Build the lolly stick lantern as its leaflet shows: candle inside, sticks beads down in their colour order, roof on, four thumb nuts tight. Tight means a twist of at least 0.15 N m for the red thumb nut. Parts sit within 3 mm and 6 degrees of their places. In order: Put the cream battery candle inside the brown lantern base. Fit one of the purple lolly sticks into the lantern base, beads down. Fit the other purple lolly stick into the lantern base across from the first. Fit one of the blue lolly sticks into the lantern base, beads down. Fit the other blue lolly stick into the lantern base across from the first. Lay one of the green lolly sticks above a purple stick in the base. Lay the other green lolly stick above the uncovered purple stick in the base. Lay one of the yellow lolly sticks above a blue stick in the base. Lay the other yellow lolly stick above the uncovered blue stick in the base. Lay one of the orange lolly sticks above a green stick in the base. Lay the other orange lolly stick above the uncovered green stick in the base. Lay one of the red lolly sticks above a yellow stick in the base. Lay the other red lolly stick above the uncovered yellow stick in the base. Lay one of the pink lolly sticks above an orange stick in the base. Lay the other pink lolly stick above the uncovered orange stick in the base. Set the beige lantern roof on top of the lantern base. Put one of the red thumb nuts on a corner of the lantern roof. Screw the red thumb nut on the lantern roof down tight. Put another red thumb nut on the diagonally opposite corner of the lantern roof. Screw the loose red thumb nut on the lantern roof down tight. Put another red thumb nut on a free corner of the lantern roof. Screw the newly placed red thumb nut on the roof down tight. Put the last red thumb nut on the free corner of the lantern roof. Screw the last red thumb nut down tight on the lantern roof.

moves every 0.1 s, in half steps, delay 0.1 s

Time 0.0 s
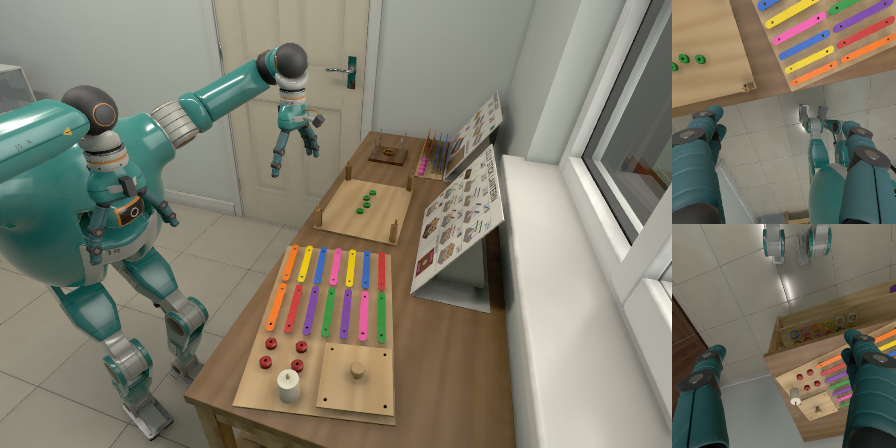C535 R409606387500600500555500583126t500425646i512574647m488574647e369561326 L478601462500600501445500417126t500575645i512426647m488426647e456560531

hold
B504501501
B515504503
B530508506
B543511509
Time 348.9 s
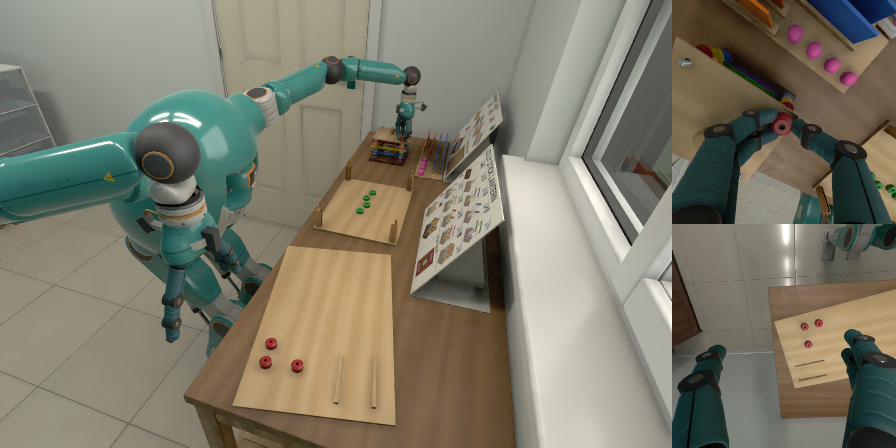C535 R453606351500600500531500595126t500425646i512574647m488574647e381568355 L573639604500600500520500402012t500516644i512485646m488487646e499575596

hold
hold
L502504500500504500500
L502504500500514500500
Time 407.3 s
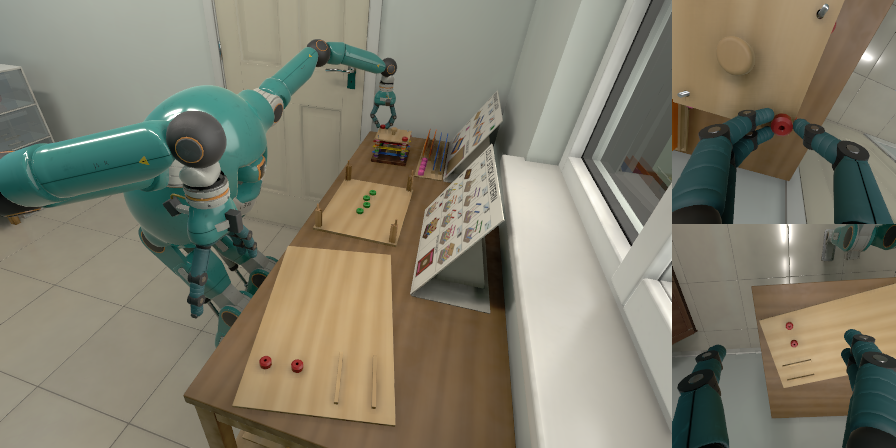C535 R458606362500600500531500595126t500425646i512574647m488574647e386568366 L555639639500600500400500500019t500518645i512482646m488482647e486564615

Li500504500m500499500
Lt500495498i500502499m500504498
Lt500487495i500508496m500511496
Lt500486495i500509496m500512496
Lt500486495i500510496m500512496
L500500500t500486494m500513495
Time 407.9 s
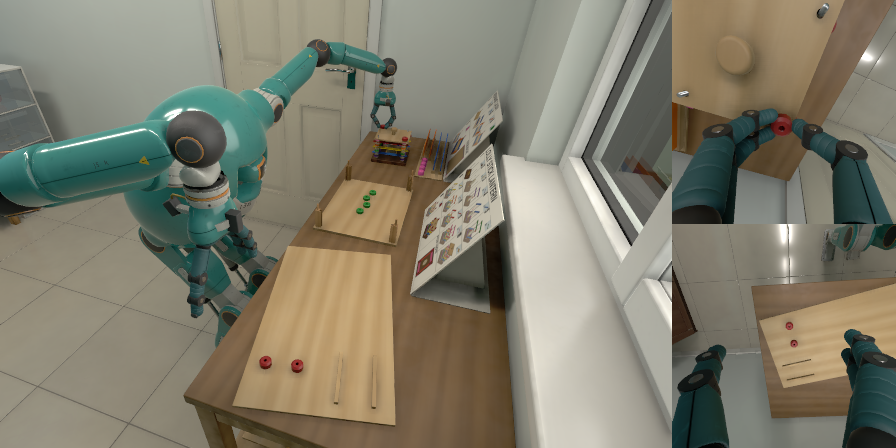C535 R458606362500600500531500595126t500425646i512574647m488574647e386568366 L555639639500600500400500500015t500516645i512485645m488484646e486564615

Lt500486494i500510496
L500500500500504500500
L500502500500536500500
L500504502500570500500
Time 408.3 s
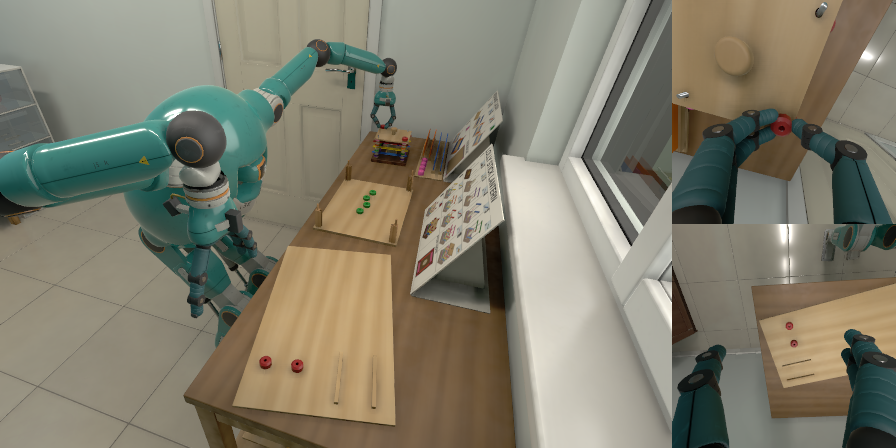C535 R458606362500600500531500595126t500425646i512574647m488574647e386568366 L555639639500600500400500505014t500516645i512486645m488484646e486564615

L500504502500584500500
L500504502500586500500t500484493i500511496m500514495
L502502502500586500500t500482491i500513495m500516494
L500502502500586500500t500480490i500514494m500517493
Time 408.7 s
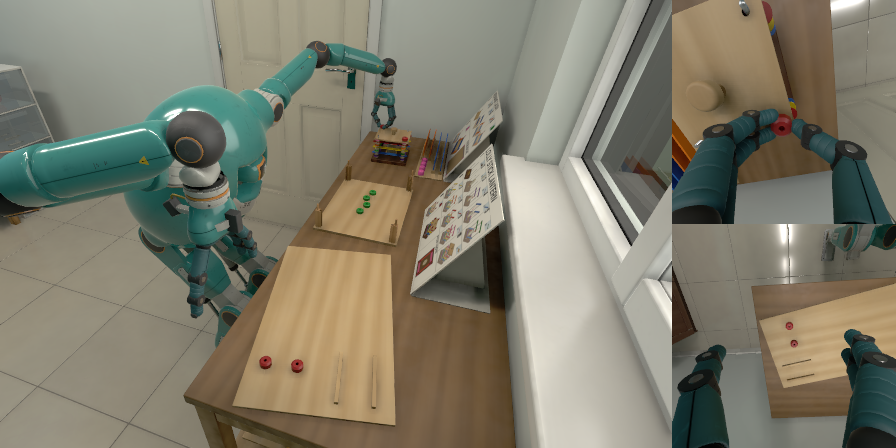C535 R458606362500600500531500595126t500425646i512574647m488574647e386568366 L555639639500600500422500563013t500516644i512486645m488485646e485566616

L500502500500588498500i500514495
L502502500502588500500
L502502500502586500500
L502502500500586500500
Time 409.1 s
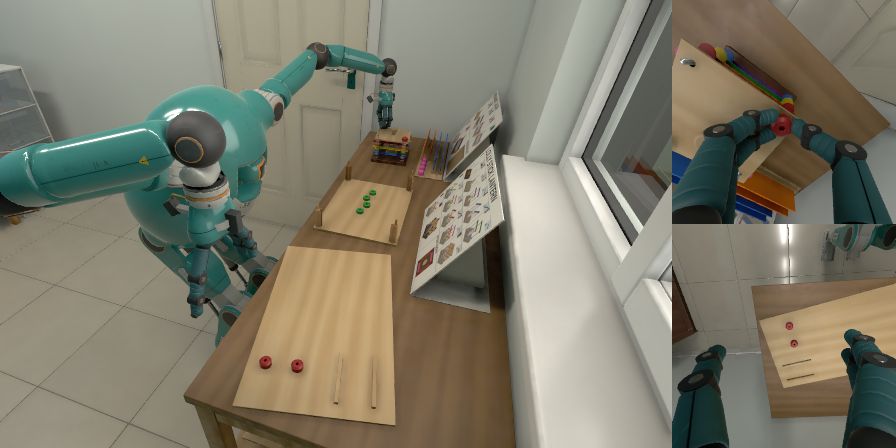C535 R458606362500600500531500595126t500425646i512574647m488574647e386568366 L555639639500600500477500597012t500515644i512486645m488485646e485567617

L502502500500588500500
L502502500500588500500
L502502500502586498500
L502502500502580498500
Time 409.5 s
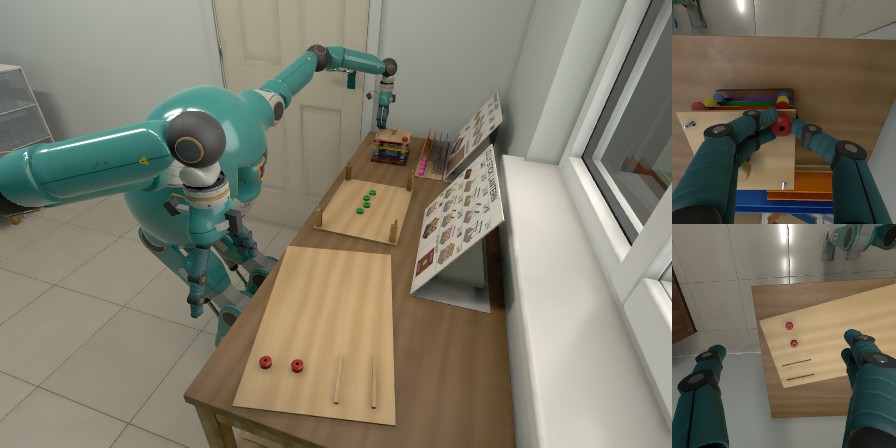C535 R458606362500600500531500595126t500425646i512574647m488574647e386568366 L556639640500600500534500594012t500515644i512486645m488485646e485569618

L500502500500550500500
L500502500500520500500
hold
hold
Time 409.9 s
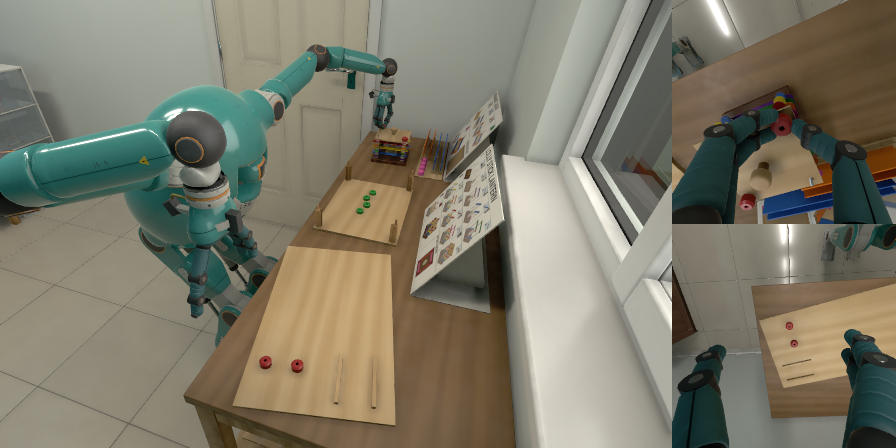C535 R458606362500600500531500595126t500425646i512574647m488574647e386568366 L556639639500600500567500574012t500515644i512486645m488485645e485569618

L500504500500512500500
L500506500500526500500
L500506500500530500500
L500506500502530500500
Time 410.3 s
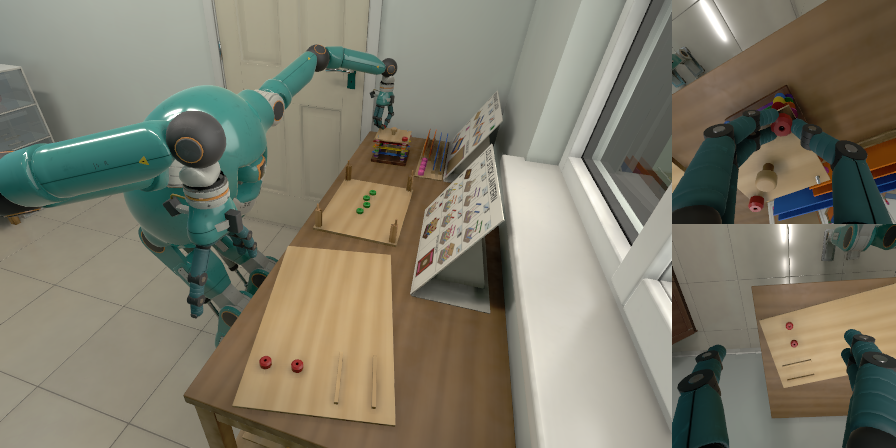C535 R458606362500600500531500595126t500425646i512574647m488574647e386568366 L556639639500600500574500568012t500515644i512486645m488485645e485569618

L500506500502532500500
L500506500500530500500
L500506500500518500500
L500506500500508500500
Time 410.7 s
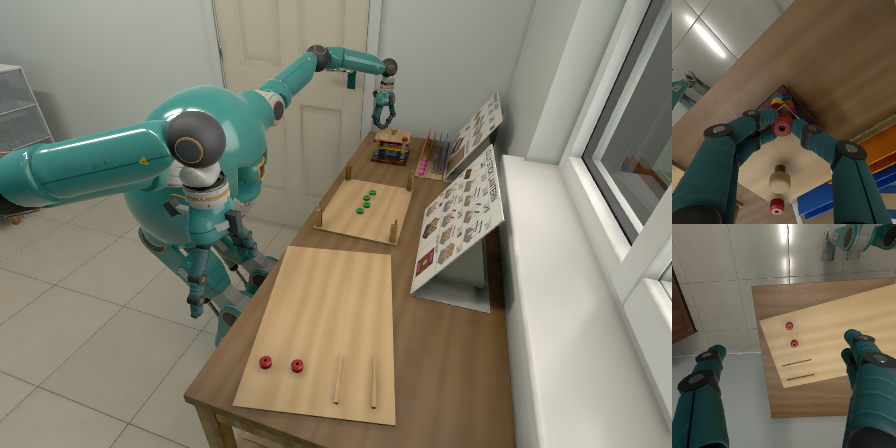C535 R458606362500600500531500595126t500425646i512574647m488574647e386568366 L556639639500600500588500548012t500515644i512486645m488486645e485569618

hold
hold
L500506500500524500500
L500508500500546500500
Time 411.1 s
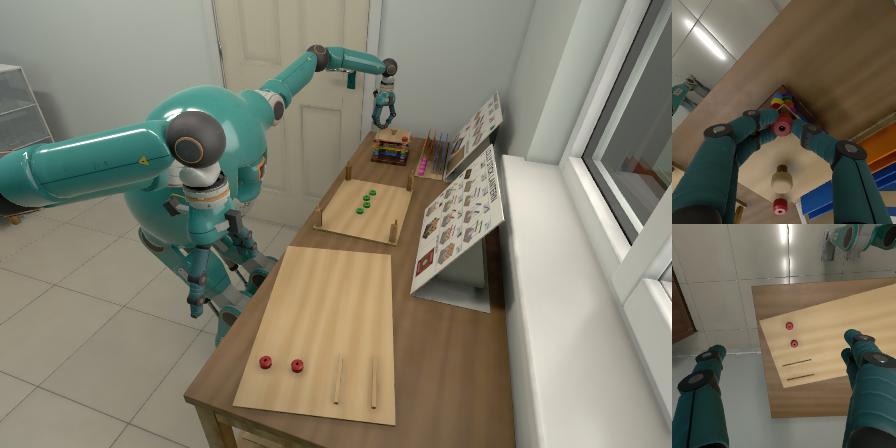C535 R458606362500600500531500595126t500425646i512574647m488574647e386568366 L556639639500600500590500545012t500515644i512486645m488486645e485569618

L500508500500556500500
L500508500500558500500
L500508500500558500500
L500508500500558500500
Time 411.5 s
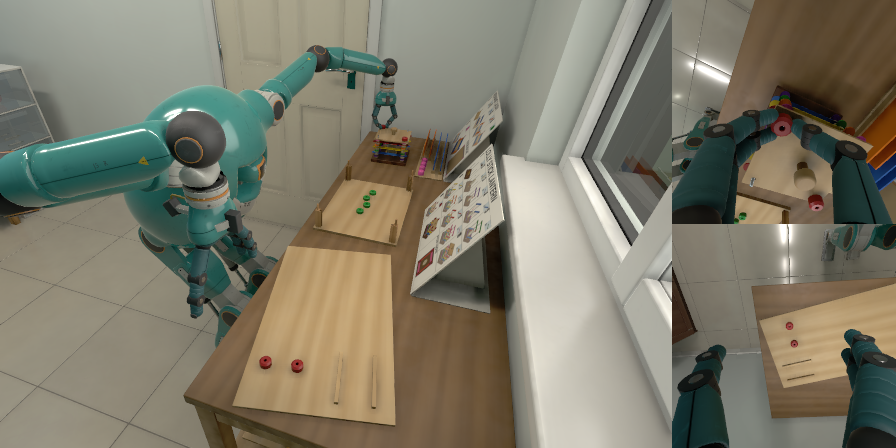C535 R458606362500600500531500595126t500425646i512574647m488574647e386568366 L556639639500600500600500505012t500515644i512486645m488486645e485570618

L500506500502558500500t500479490m500514494
L500506500502554500500
L500506500500534500500
hold
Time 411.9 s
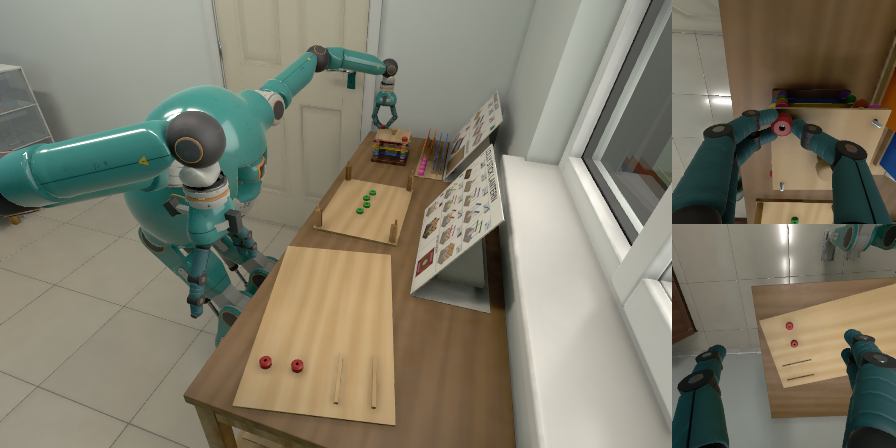C535 R458606362500600500531500595126t500425646i512574647m488574647e386568366 L556639639500600500594500466012t500515644i512486645m488486645e485570618

hold
L500508502500526500500
L500508502500548500500
L500506500500556500500
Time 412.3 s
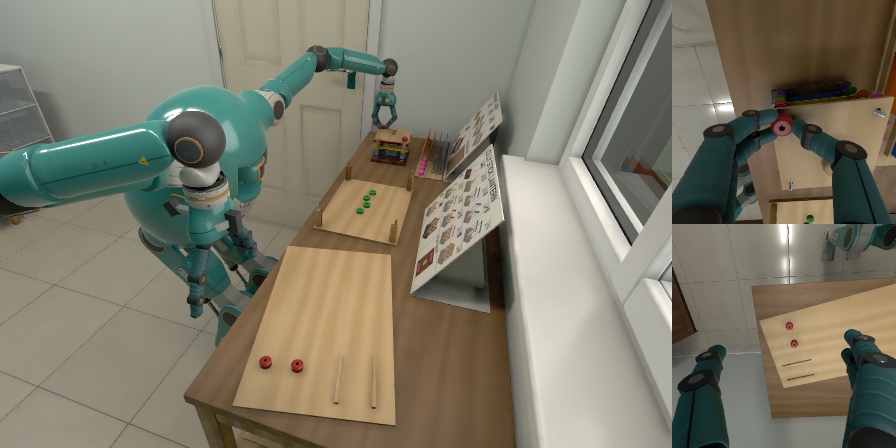C535 R458606362500600500531500595126t500425646i512574647m488574647e386568366 L556639639500600500588500453012t500515644i512486645m488486645e485570618

L500506500500558500500
L500506502500558500500
L500506502500558500500
L500506502500558498500
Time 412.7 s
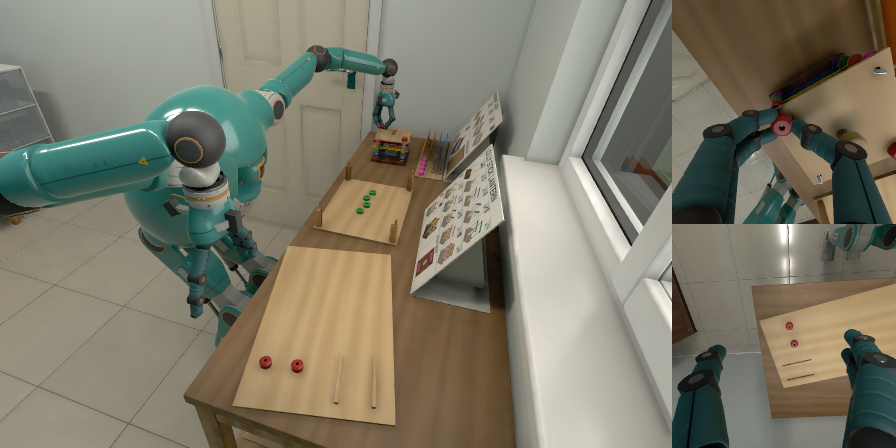C535 R458606362500600500531500595126t500425646i512574647m488574647e386568366 L556639638500600500562500421012t500515644i512485645m488486645e485570618

L500506502500554498500
L500506502500534500500t500484492i500512495m500510497
Lt500483492i500513495m500511497
Li500514495
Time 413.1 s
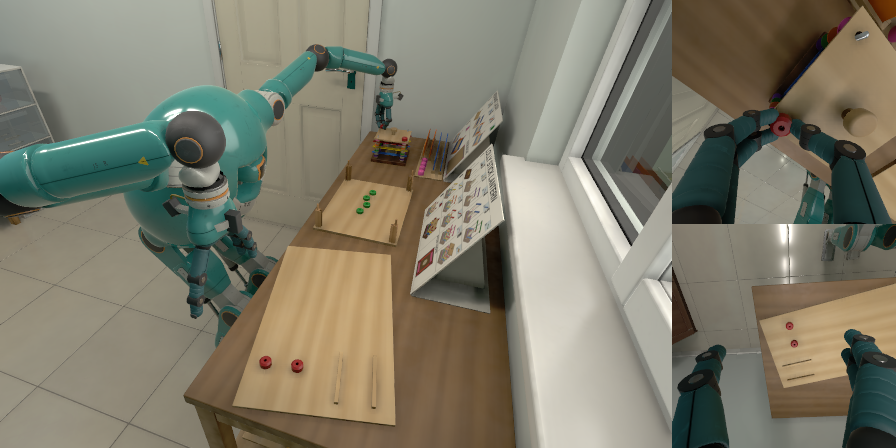C535 R458606362500600500531500595126t500425646i512574647m488574647e386568366 L556639638500600500534500406010t500514644i512486645m488487645e485569618

hold
L502506502500504500500
L502506502500524500500
L500506502500546500500
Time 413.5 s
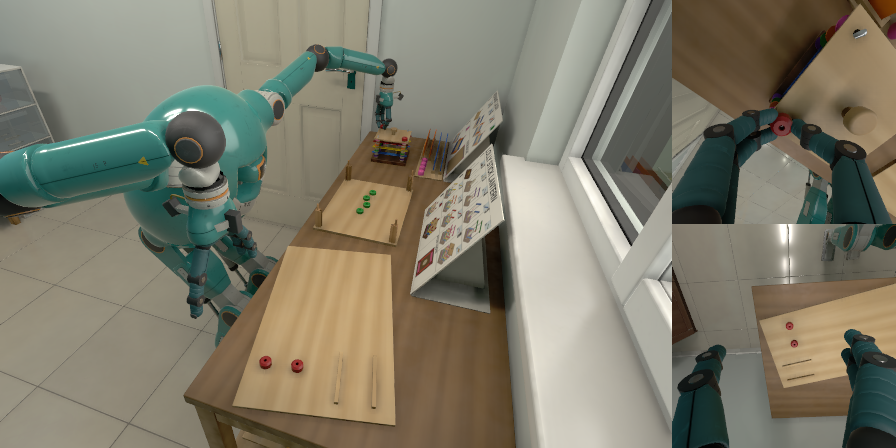C535 R458606362500600500531500595126t500425646i512574647m488574647e386568366 L556639638500600500531500405012t500515644i512485646m488486646e485569618

L500506502500554500500t500483492i500514495m500512496
L500508502500556500500m500511496
L502508500500558500500i500514495m500509497
L504508501500558500500i500514495m500506498
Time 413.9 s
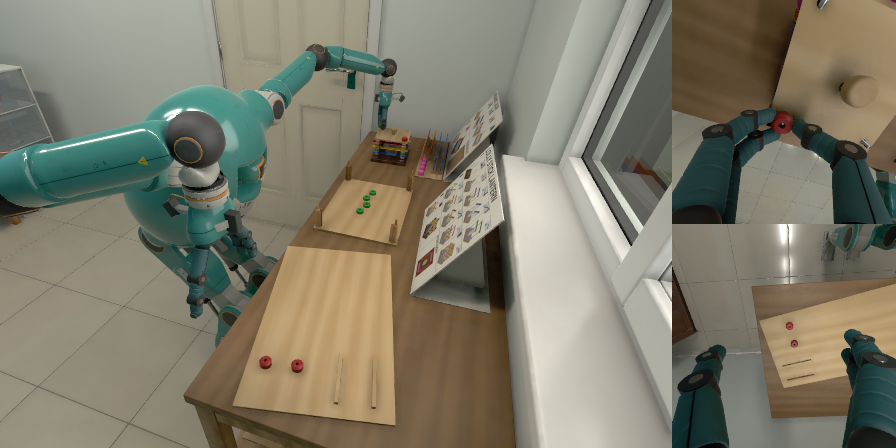C535 R458606362500600500531500595126t500425646i512574647m488574647e386568366 L555639639500600500497500400012t500516645i512484646m488489645e485569618

L504506499498558500500t500483492i500514495m500503498
L504506499498554500500
L505506497498534500500
L503508496498514500500
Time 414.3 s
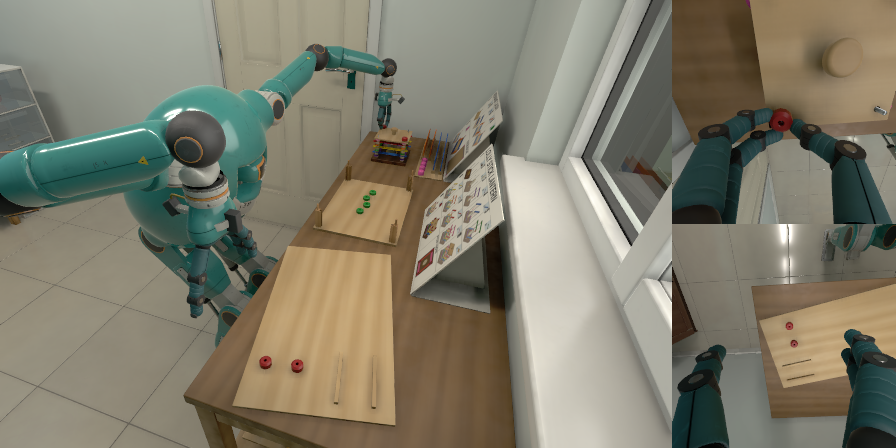C535 R458606362500600500531500595126t500425646i512574647m488574647e386568366 L555639639500600501457500410011t500514644i512480646m488492644e485569618

Lt500482492i500520494m500501500
Lt500482491m500502500
L503506494t500486494i500516496m500501500
L502502498t500495498i500506499
L500498500t500501500i500499500m500499499
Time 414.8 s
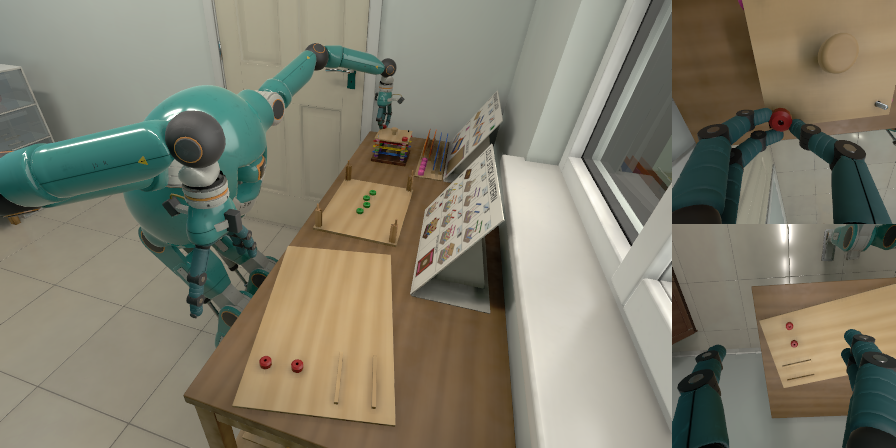C535 R457606362500600500531500595126t500425646i512574647m488574647e386568366 L555639639500600501452501412011t500514644i512480646m488493644e484568618

Lt500502500i500498500m500498500
L502498498500502500500t500503500i500497500m500496500
Lt500504500i500497500m500495500
Lt500506501i500496500m500487502
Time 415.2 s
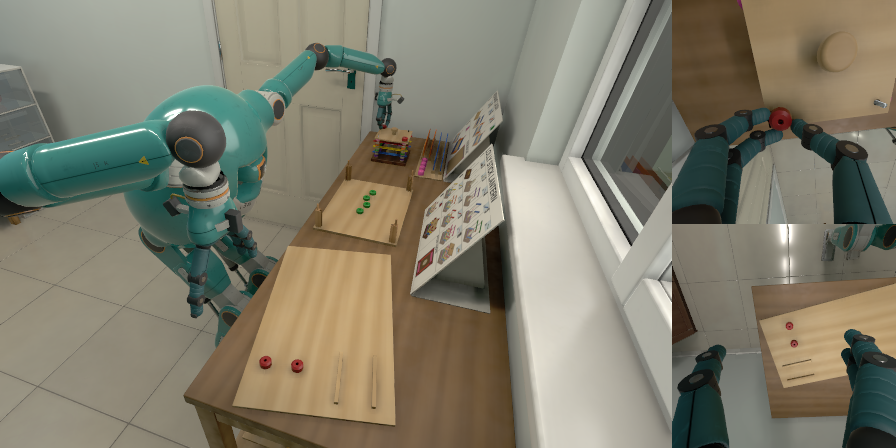C535 R458606362500600500531500595126t500425646i512574647m488574647e386568366 L555639639500600500451500413015t500516644i512477647m488491644e484568618

L500500500t500506501m500485502
L500500500i500499500m500484503
L504498499i500503500m500494502
L511496498500496500500m500499501
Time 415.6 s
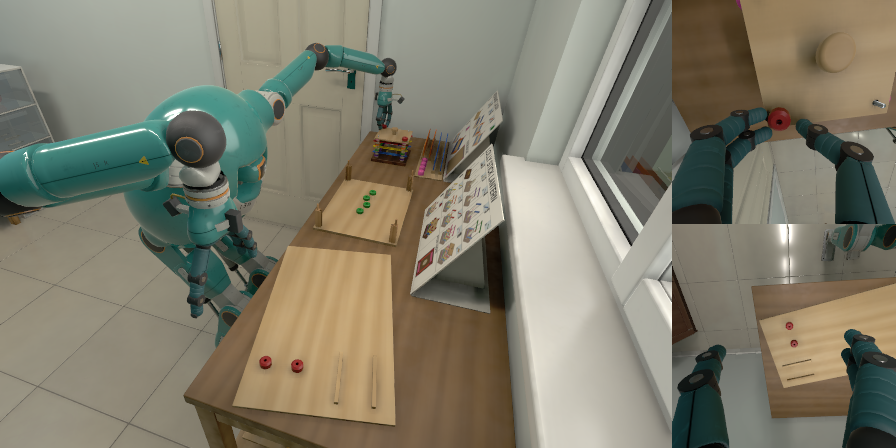C535 R458606362500600500531500595126t500425646i512574647m488574647e386568366 L555639639500600500451500413030t500522645i512473647m488477646e484568618

L510500500500460500500t500501500i500503500m500503500
L506502501500414500500
L502502500498392500500
L500502500498386500500
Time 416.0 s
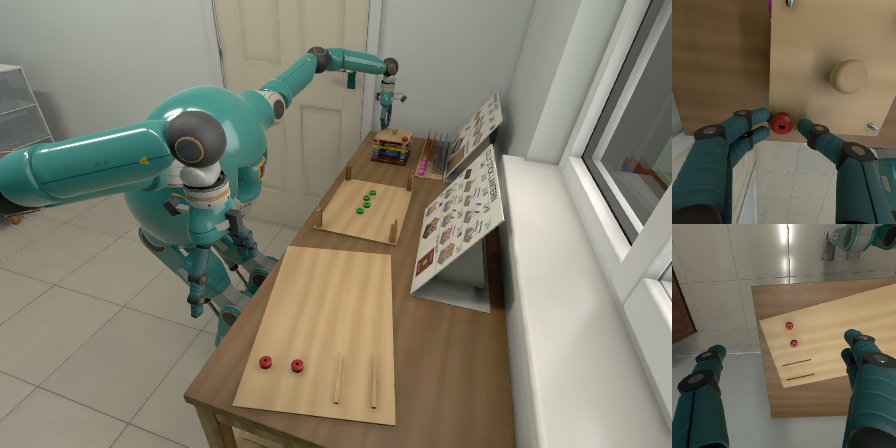C535 R458606362500600500531500595126t500425646i512574647m488574647e386568366 L557639639500600500481500402030t500524645i512476647m488477647e485571618

L502500500500386502500
L502500500500384502500
L502500500498384500500
L502498502498384500500
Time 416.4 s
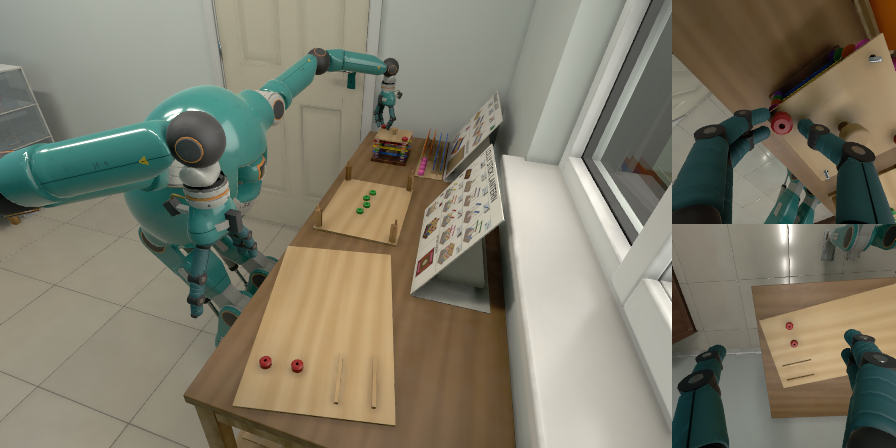C535 R458606362500600500531500595126t500425646i512574647m488574647e386568366 L557639639500600500563500422030t500524645i512477647m488477647e486572619

L500498502500384502500
L500500502500386502500
L500502502500386500500
L500500502498388500500t500498500i500503500m500503500
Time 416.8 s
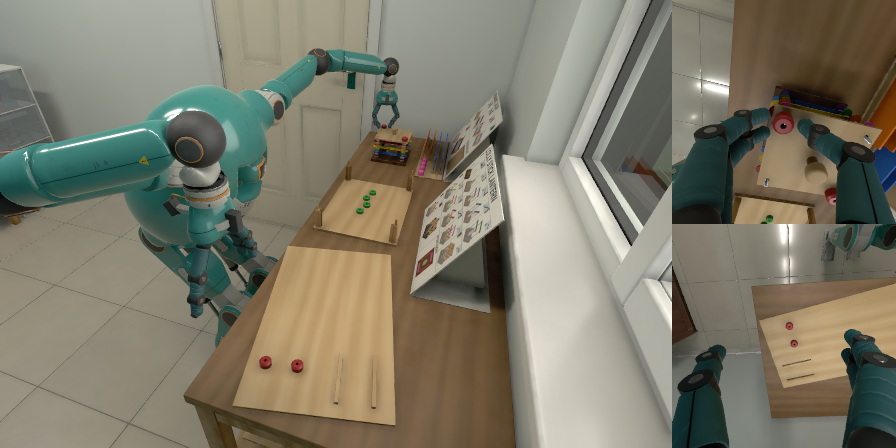C535 R458606362500600500531500595126t500425646i512574647m488574647e386568366 L557638639500600500599500488030t500524645i512477647m488477647e486572619

L500500502498424500500t500490500i500510500m500506500
L500500500500470500500i500505500
Lt500496500i500506500m500506500
Lt500502500i500501500m500506500
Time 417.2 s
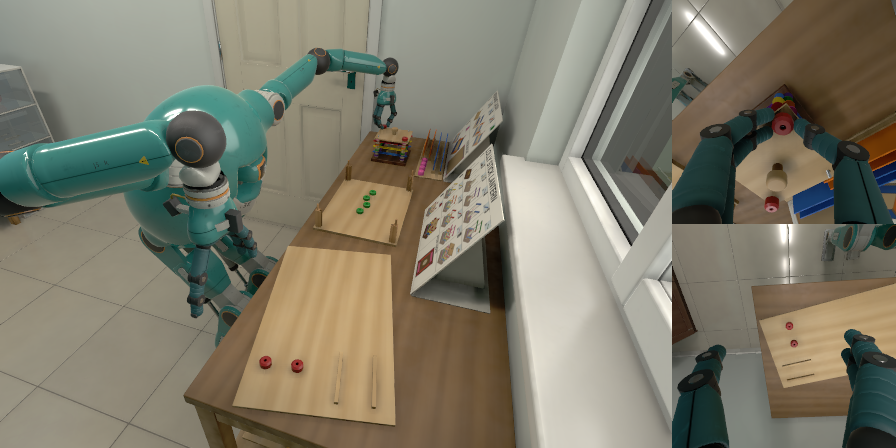C535 R458606362500600500531500595126t500425646i512574647m488574647e386568366 L557639640501600500585499552019t500518646i512483647m488481647e486572619

Lt500493497i500506498m500505498
Lt500483494i500512496m500509496
Lt500477490i500516494m500513494
L500500500t500479491i500514494
Lt500481491
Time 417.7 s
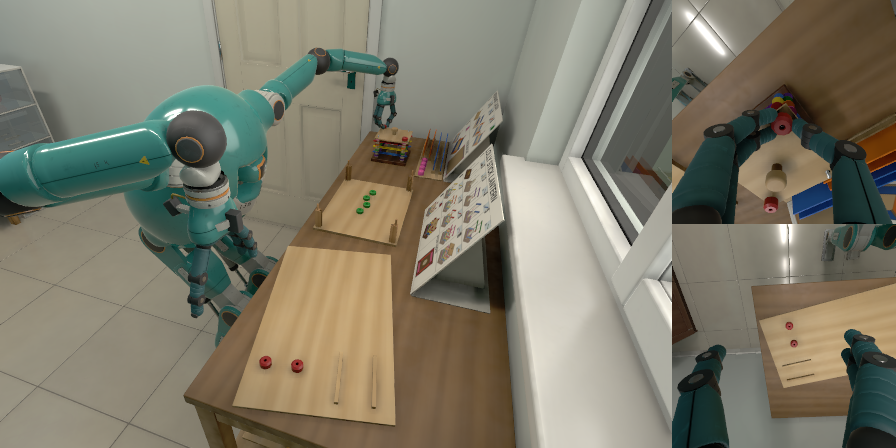C535 R458606362500600500531500595126t500425646i512574647m488574647e386568366 L557639640500600500585500552014t500516645i512485646m488485646e486572619

Lt500482492i500513495m500512495
L500502500t500483492
Lt500483493
L500506500500508500500m500511496
L500508500500520500500
L500508500500526500500
L500508500500528502500
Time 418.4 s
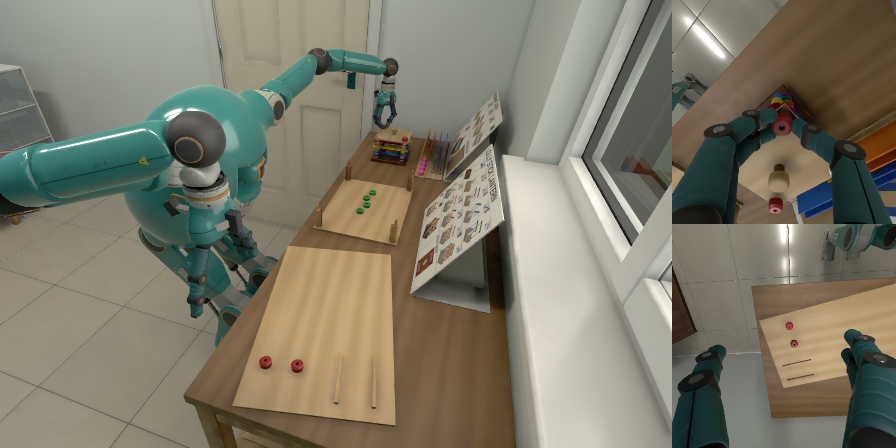C535 R458606362500600500531500595126t500425646i512574647m488574647e386568366 L557639640501600500589499546013t500516645i512485646m488485646e486572619

L500508500500528502500t500484493i500512496
L500508500500528500500
L498508500500530500500m500509497
L498508500500528500500t500485493
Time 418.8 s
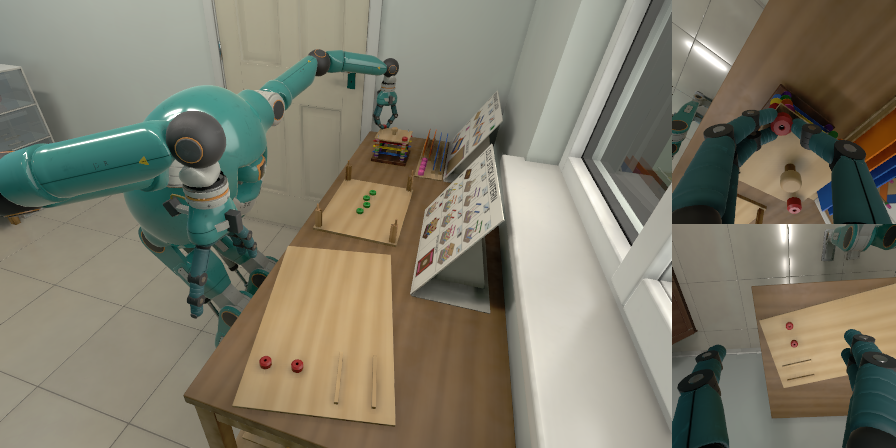C535 R458606362500600500531500595126t500425646i512574647m488574647e386568366 L558639639500600500596500527013t500515645i512485646m488486646e486573619

L500508502500520500500
hold
hold
hold
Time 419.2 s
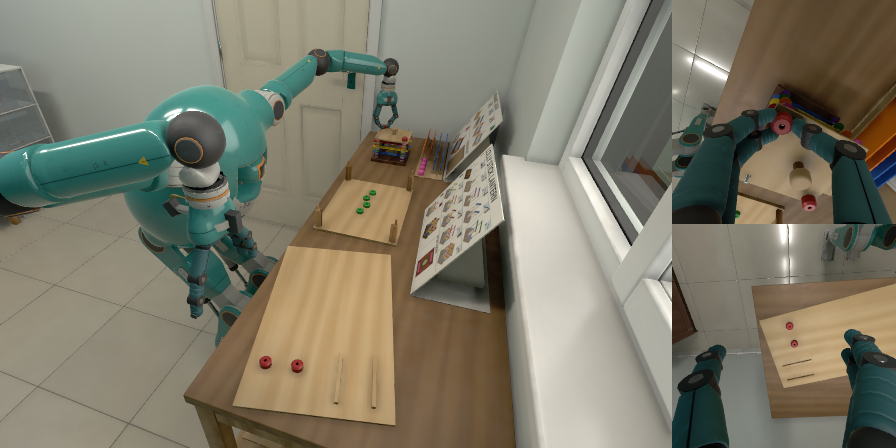C535 R458606362500600500531500595126t500425646i512574647m488574647e386568366 L558639639500600499599500514013t500516645i512484646m488487645e486573619

L499508504502516500500t500484493i500514495m500506498
L499508504502528500500
L499508504500532500500
L499508504500532500500
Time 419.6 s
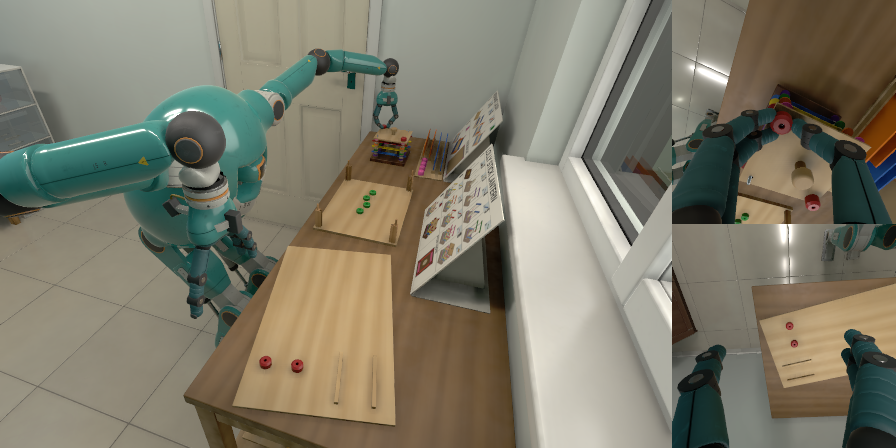C535 R458606362500600500531500595126t500425646i512574647m488574647e386568366 L557639639500600500600500507013t500516645i512484646m488487645e486573619

L499508504500534500500
L499508504500530500500
L501508506500518500500t500484493i500515495m500502499
Lt500485494i500515495m500505498
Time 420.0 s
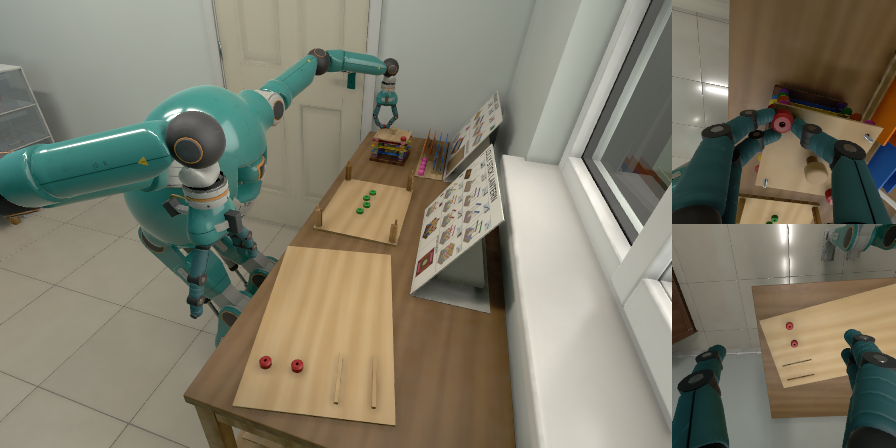C535 R458606362500600500531500595126t500425646i512574647m488574647e386568366 L557639639500600499598500482011t500515645i512483647m488490645e486573619

hold
L499506504502502498500t500489496i500514495m500503499
Lm500502499
L499506504500500500500t500490496i500513495m500501499
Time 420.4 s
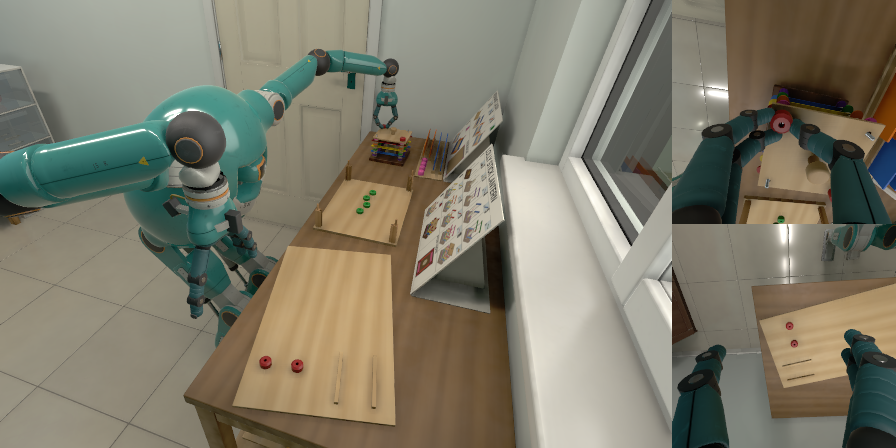C535 R458606362500600500531500595126t500425646i512574647m488574647e386568366 L557639639500600500598500479009t500513644i512482647m488491644e486572619

Lt500490496i500513496
hold
Lt500492497i500511497
L499502504t500497499i500504499m500501500
L500498500t500501500i500499500m500499500
Lt500502500i500498500m500498500
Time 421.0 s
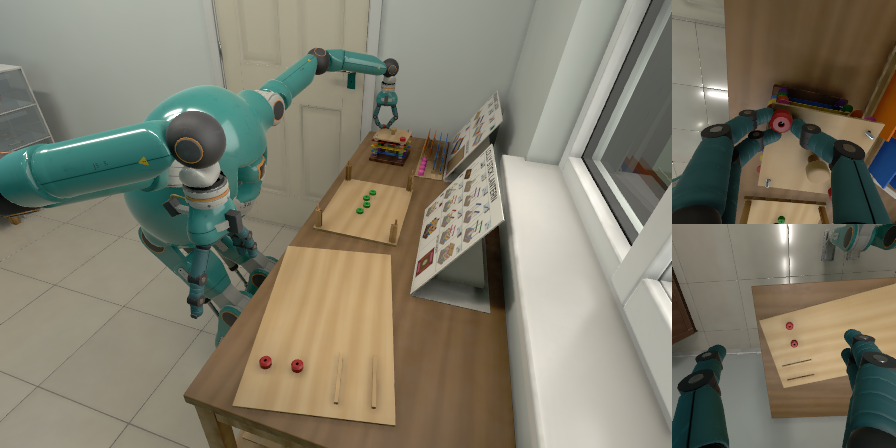C535 R458606362500600500531500595126t500425646i512574647m488574647e386568366 L557639639500600500598500478012t500515645i512481648m488490644e486572619

Lt500503500i500497500m500496500
Lt500504499i500496499m500495500
Lt500507500i500496499m500490501
Li500499499m500488502
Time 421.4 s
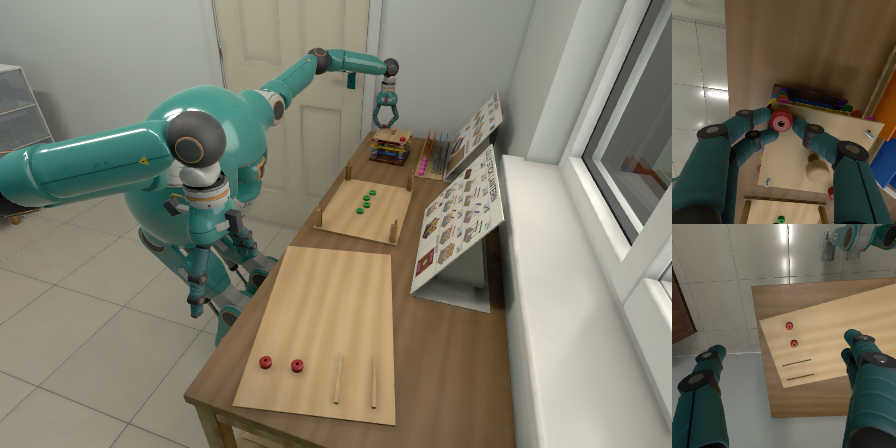C535 R458606362500600500531500595126t500425646i512574647m488574647e386568366 L557639639500600500598500479020t500518644i512477647m488486644e486572619

Lt500504501m500489502
L500498502t500502501m500496501
L501496506
L500498508500480500500
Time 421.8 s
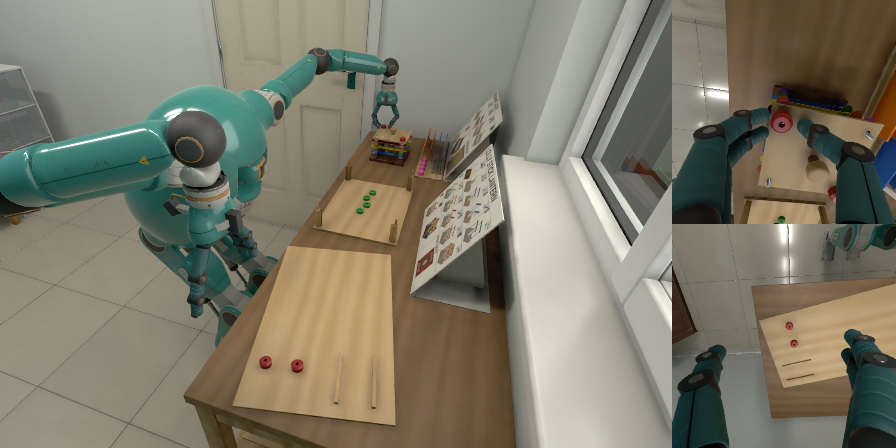C535 R458606362500600500531500595126t500425646i512574647m488574647e386568366 L557639639500600500598500478030t500524645i512476647m488476646e486572619

L501502504500442500500
L500502502500414500500
L500500502498406502500
L500498500498428502500t500495500i500508500m500508500
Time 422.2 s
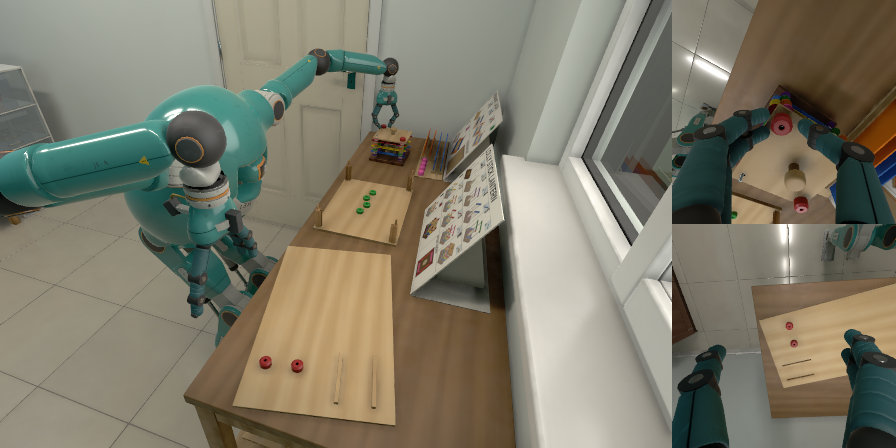C535 R458606362500600500531500595126t500425646i512574647m488574647e386568366 L557638640500600500597500525030t500524646i512476647m488477646e486573619

L500500500500466500500i500511500m500510500
Lt500495500i500505500
Lt500495500i500501500
Lt500495500m500499500
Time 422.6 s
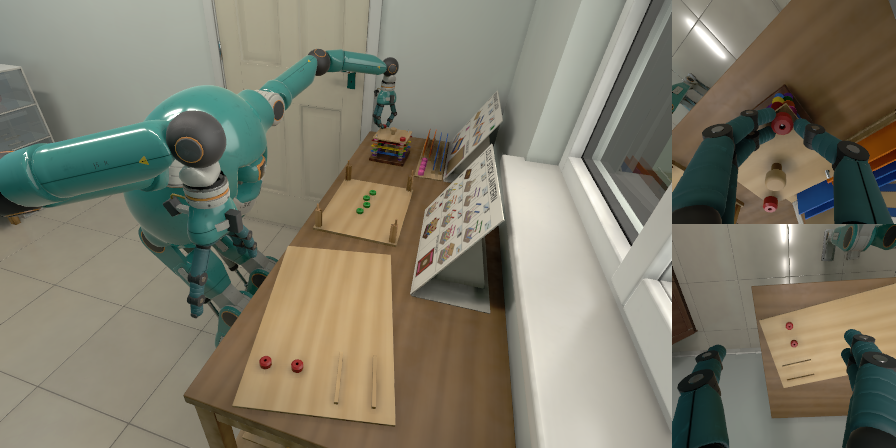C535 R458606362500600500531500595126t500425646i512574647m488574647e386568366 L557638640500600500588500548018t500519646i512482647m488484647e486573619

Lt500492497i500508498m500506498
Lt500487494i500514495m500512495
hold
Lm500512496
L500500500t500487495i500512496m500512496
Lt500485494i500514495m500514495
L500502500t500483493i500515495m500515495
L500504500500506500500t500483492i500515494m500515494
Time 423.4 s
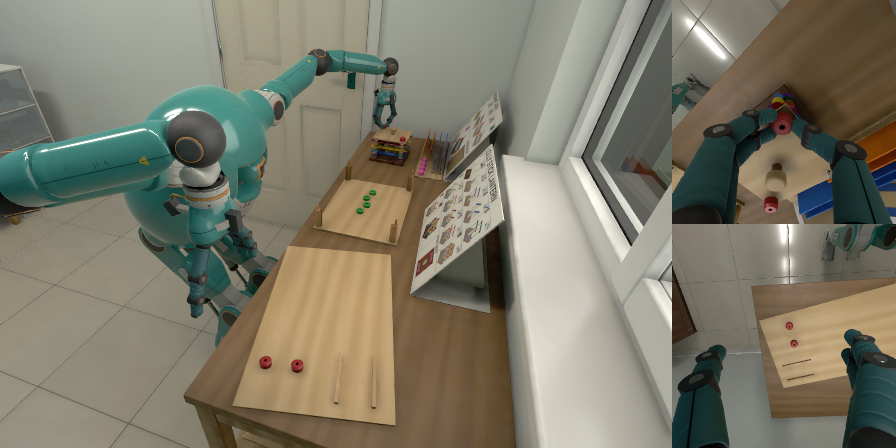C535 R458606362500600500531500595126t500425646i512574647m488574647e386568366 L557639640500600500588500547014t500516645i512485646m488485646e486573619

L502506500500518500500
L502506500500524500500t500483493i500514495m500514495
L500506500500526500500
L500506500500528500500
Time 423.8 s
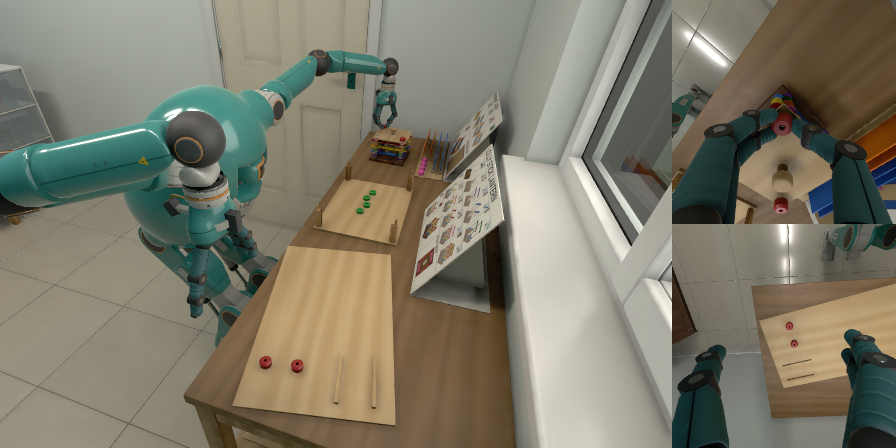C535 R458606362500600500531500595126t500425646i512574647m488574647e386568366 L557639640500600500593500537013t500516645i512485646m488486646e486573619

L500506500500528500500
L500506500500528500500
L502506502500530500500t500485494m500511496
L502504502502524500500i500513495m500509496
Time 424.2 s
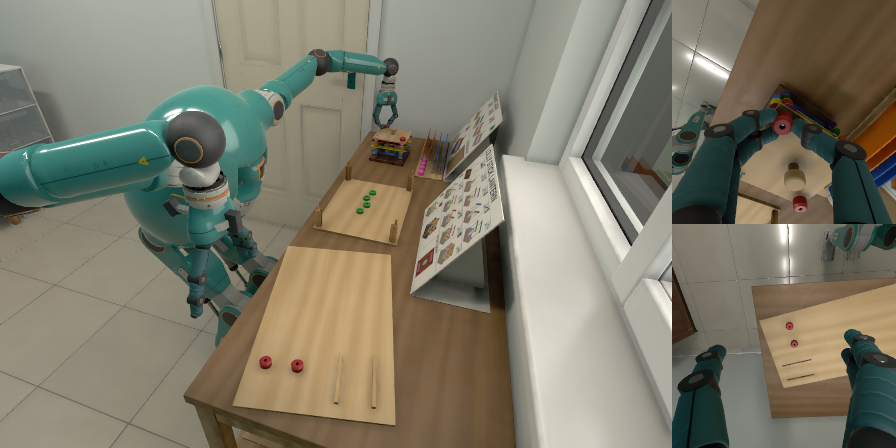C535 R458606362500600500531500595126t500425646i512574647m488574647e386568366 L557639640500600500599500515013t500516645i512485647m488488646e486573619

Lt500486494m500509497
L500506502500504500500m500508497
hold
hold
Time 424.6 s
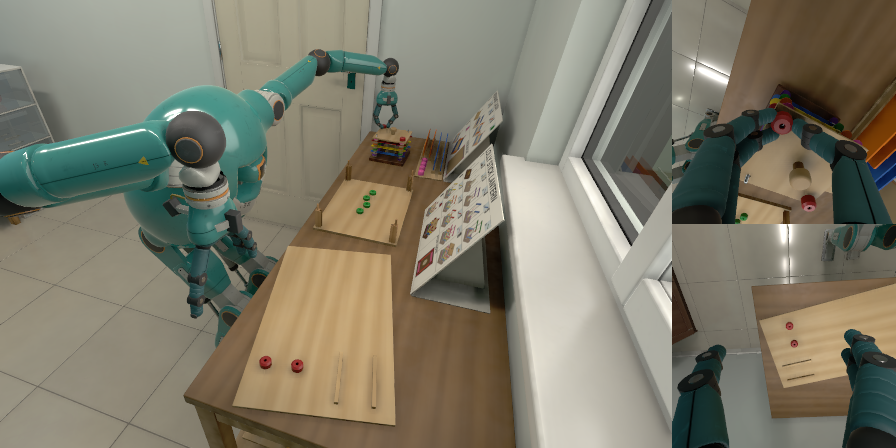C535 R458606362500600500531500595126t500425646i512574647m488574647e386568366 L557639640500600500600500508013t500516645i512484647m488488646e486573619

L500504502500514500500
L499504504500528500500
L499506504500532500500
L499504504500532500500
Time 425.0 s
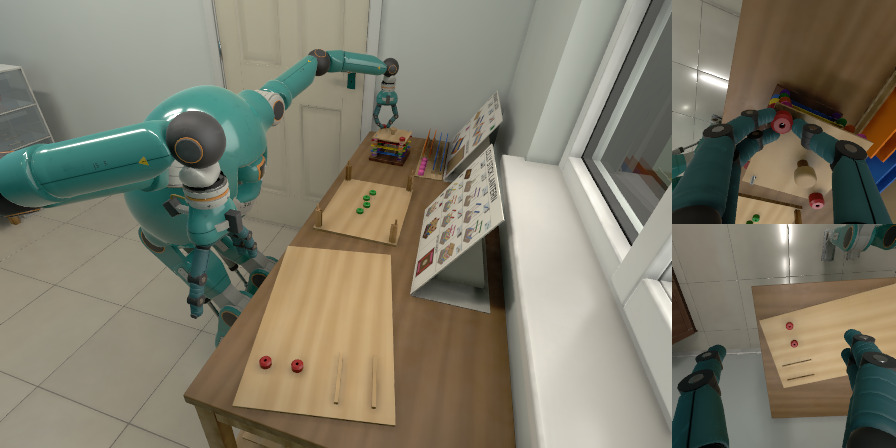C535 R458606362500600500531500595126t500425646i512574647m488574647e386568366 L557639640500600500600500496013t500516645i512483647m488489645e486573619

L499504504502532500500i500516494m500505498
L500504502502530500500
L500504502500520500500t500489496i500513496m500505498
hold
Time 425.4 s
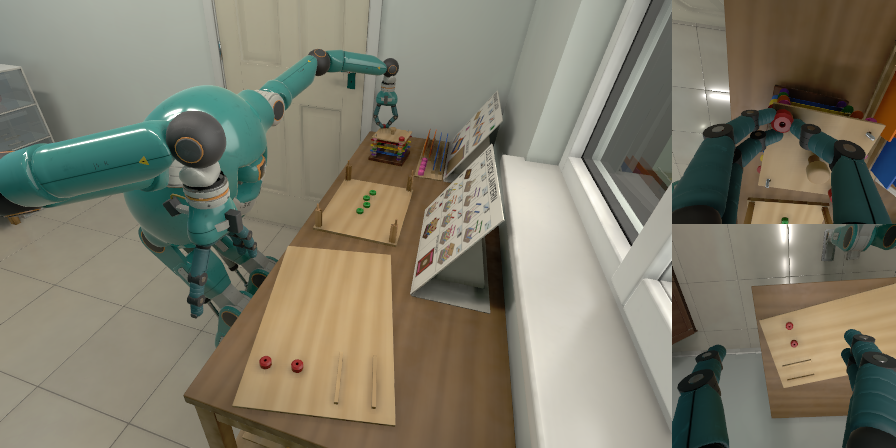C535 R458606362500600500531500595126t500425646i512574647m488574647e386568366 L557639640500600500597500474009t500514644i512484646m488492644e486573619

Lt500490496m500503499
Li500514496
L502504502t500492497i500511497m500502499
L500500502t500497499i500504499m500501500
L500498500t500501500i500500499m500499500
